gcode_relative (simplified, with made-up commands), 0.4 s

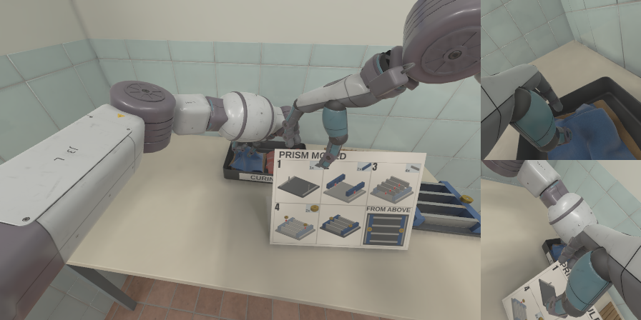R 554 -106 342, -1 0 -100, 78 63 -1, 70, tips 21 13 153, 30 103 154, 6 103 154. L 869 62 77, 15 17 -97, -5 -98 -18, 21, tips 21 -29 153, 22 -87 154, 9 -56 90. Base. Head 6 40. Camera 211 9 588, 76 7 -64, 10 -100 0

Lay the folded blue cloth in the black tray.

T2 G91 G1 X0.6 Y2.8 Z-0.2 A0.0 B0.0 C0.0 S22.2
T2 M100 (index) 1.6 1.7 0.3
T2 M100 (middle) 0.0 1.2 3.2
